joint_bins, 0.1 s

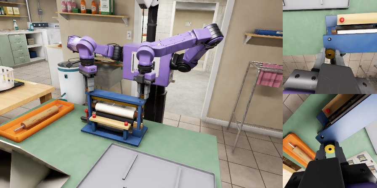R joints 109 42 83 96 -37 -116 -63, 510 -162 239, 0 0 -100, 40 91 0, 28. L joints 140 30 50 106 -26 -86 70, 458 120 238, 0 0 -100, -18 -98 0, 27. Torso joints 726. Base. Camera 1193 380 586, -86 -32 -40, -37 93 6

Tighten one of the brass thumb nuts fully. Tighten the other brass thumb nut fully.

136 127 118 128 130 135 165 51 120 133 138 128 124 120 95 52 128 128 128 128
